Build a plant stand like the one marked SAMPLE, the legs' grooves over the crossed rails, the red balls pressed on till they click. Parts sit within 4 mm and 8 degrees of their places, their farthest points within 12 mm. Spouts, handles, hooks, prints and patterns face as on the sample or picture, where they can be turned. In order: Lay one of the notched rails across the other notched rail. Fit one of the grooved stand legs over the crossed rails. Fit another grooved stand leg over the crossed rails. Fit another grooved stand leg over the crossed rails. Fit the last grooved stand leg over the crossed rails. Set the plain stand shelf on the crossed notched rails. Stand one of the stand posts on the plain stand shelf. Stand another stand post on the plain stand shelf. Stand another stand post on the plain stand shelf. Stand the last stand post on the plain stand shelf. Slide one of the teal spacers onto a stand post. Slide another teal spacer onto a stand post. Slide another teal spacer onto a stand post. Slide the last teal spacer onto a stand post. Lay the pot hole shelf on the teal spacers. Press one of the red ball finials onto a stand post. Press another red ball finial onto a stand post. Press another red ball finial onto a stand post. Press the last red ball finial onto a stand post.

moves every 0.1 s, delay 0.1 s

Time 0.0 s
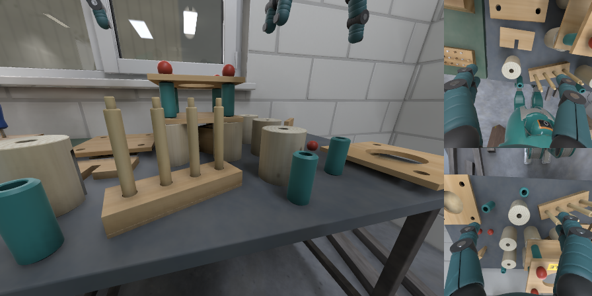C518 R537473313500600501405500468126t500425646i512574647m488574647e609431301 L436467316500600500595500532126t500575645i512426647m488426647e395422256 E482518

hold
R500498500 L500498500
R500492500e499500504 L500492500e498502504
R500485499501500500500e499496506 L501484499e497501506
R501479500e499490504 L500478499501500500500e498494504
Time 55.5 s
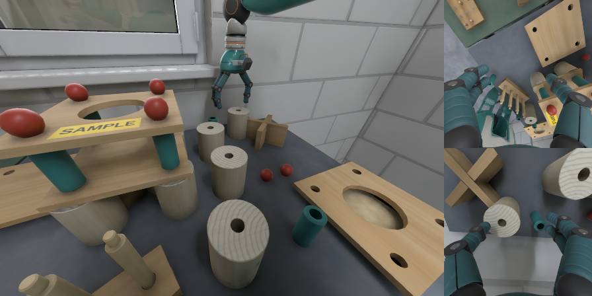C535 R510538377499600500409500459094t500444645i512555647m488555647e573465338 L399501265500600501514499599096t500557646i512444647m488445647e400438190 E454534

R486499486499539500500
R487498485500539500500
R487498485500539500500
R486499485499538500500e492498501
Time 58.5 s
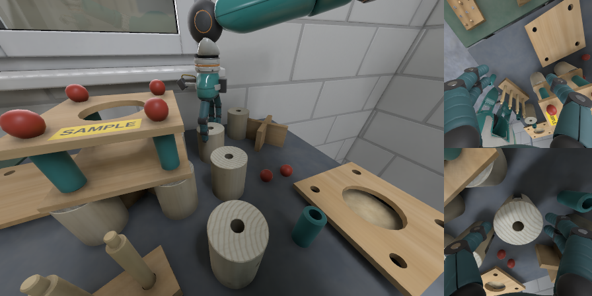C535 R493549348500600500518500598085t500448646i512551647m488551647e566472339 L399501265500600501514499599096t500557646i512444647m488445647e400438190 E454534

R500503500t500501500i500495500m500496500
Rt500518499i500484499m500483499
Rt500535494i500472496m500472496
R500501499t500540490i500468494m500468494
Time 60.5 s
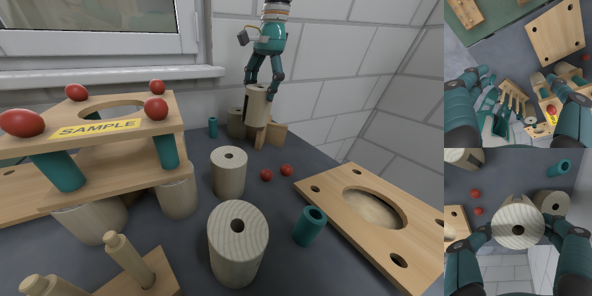C535 R531525362494600503455495589073t500454645i512544646m488544647e598449327 L399501265500600501514499599096t500557646i512444647m488445647e400438190 E454534

R537496547503472501500
R533496550503473501500
R530496548503474501500
R526497540503477500500
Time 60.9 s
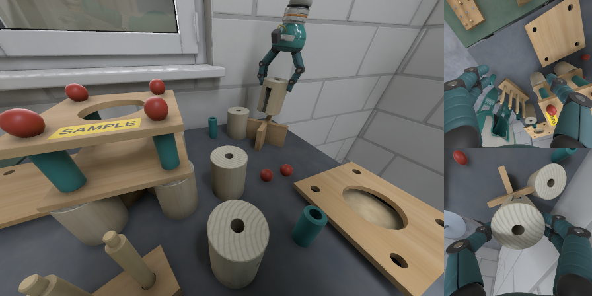C535 R547524382491600504424491564073t500454645i512544646m488544647e601447325 L399501265500600501514499599096t500557646i512444647m488445647e400438190 E454534

R521498532504481500500
R513503521503488500500e494504505
R508507512502493500500
R503511506
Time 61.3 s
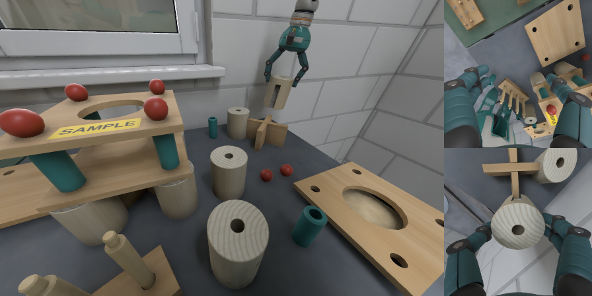C535 R555525394489599505411488544073t500454645i512544646m488544647e598450327 L399501265500600501514499599096t500557646i512444647m488445647e400438190 E454534

R501513501
R500508499
hold
R500499500
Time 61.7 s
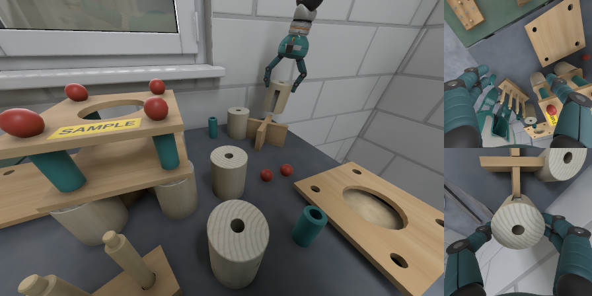C535 R555529395489599506410488543073t500454645i512544646m488544647e597452328 L399501265500600501514499599096t500557646i512444647m488445647e400438190 E454534

hold
R500499500
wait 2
R501502499
R501505499
R501505499500501500500
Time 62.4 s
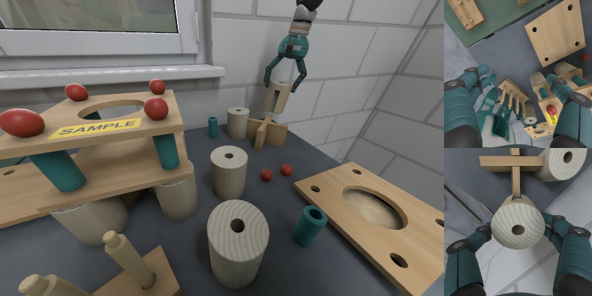C535 R555529395489599506410488543073t500454645i512544646m488544647e597452328 L399501265500600501514499599096t500557646i512444647m488445647e400438190 E454534

R500503500
R499502500
R498500501
R498499501
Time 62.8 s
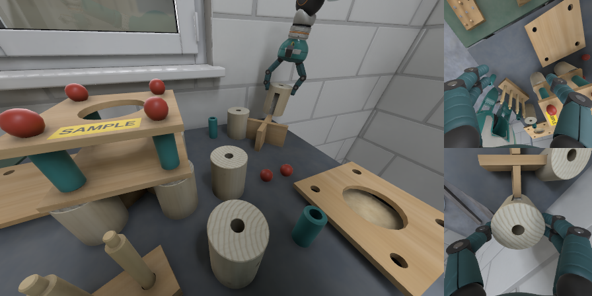C535 R556532395490599506411488544073t500454645i512544646m488544647e597453329 L399501265500600501514499599096t500557646i512444647m488445647e400438190 E454534

R498499501
R498501501499500498500
R496502502498500496500
R495504502497500494500
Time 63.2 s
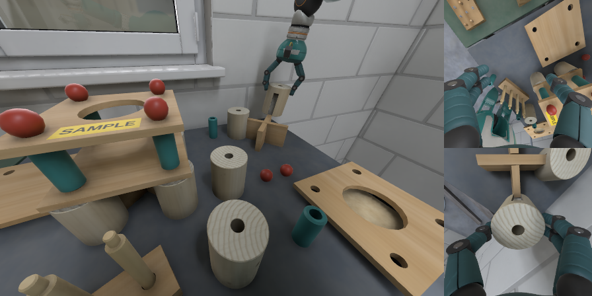C535 R555532396491599505411489544073t500454645i512544646m488544647e596454329 L399501265500600501514499599096t500557646i512444647m488445647e400438190 E454534

R496504501497500494500
R498503500
hold
hold
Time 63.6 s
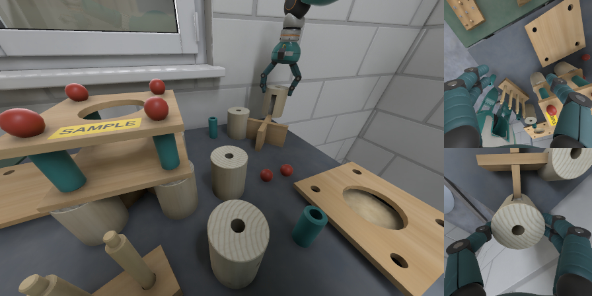C535 R553533396497600502410497544073t500454645i512544646m488544647e592457332 L399501265500600501514499599096t500557646i512444647m488445647e400438190 E454534

R499507500500500498500
R498514500499500498500t500541489
R498521500499499498500
R499526500
